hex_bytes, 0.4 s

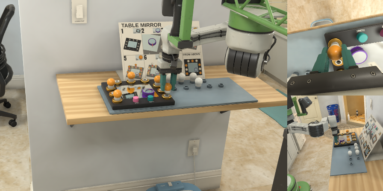R 137 649 1524, 0 100 0, -96 0 -29, 33. Base. Camera 730, 2 41 91, 100 -5 0

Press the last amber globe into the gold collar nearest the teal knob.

7FD80089E800800800FFA800800800
